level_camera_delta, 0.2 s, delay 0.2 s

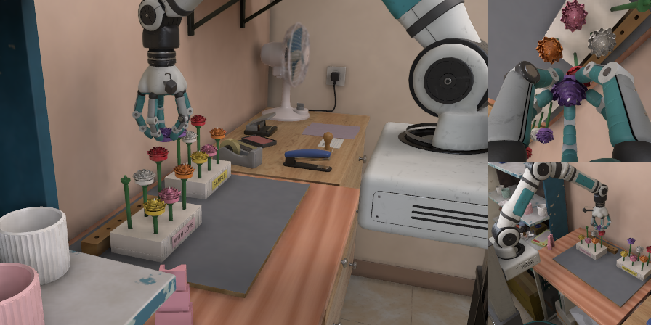R -174 285 1051, 0 100 0, -82 0 58, 44, tips 0 -26 146, 25 -8 146, 18 24 146, -19 27 146, -30 -10 145. Base. Camera 521, 0 32 95, 100 -1 0

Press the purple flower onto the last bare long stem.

R454505411499504500485t500510496i489504495m492489495r509488494l510504496 B500500500
